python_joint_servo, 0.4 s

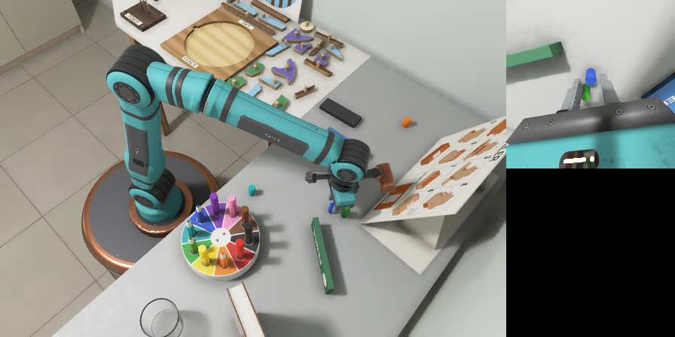R joints -4 6 100 0 74 -26, 712 47 47, 0 0 -100, -51 86 0, 34. Base. Camera 704 -513 1027, -22 50 -84, 92 39 -1
arm.servo_j([-0.071, 0.109, 1.739, 0.001, 1.290, -0.459])
arm.gripper.move(0.034)
base.move(0.000, 0.000, 0.000)

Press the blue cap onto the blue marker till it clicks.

arm.servo_j([-0.071, 0.118, 1.774, 0.001, 1.247, -0.451])
